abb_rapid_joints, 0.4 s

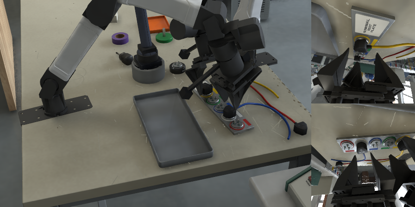R joints 58 37 71 54 73 -41, 298 114 57, -8 41 -91, -98 -20 -1, 39. L joints 69 -16 139 45 123 67, 195 116 39, 58 3 -81, -4 100 1, 74. Camera 1151 -387 747, -77 27 -58, 36 93 -4
T_ROB_R: MoveAbsJ [57.5,36.8,70.5,53.9,73.2,-41.4], vmax, fine, tool0;
T_ROB_R: g_MoveTo 39.4;
T_ROB_L: MoveAbsJ [68.8,-16.1,139.0,44.6,123.4,67.4], vmax, fine, tool0;
T_ROB_L: g_MoveTo 74.3;

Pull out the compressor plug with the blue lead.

T_ROB_L: MoveAbsJ [68.7,-14.3,142.3,39.8,123.4,67.7], vmax, fine, tool0;
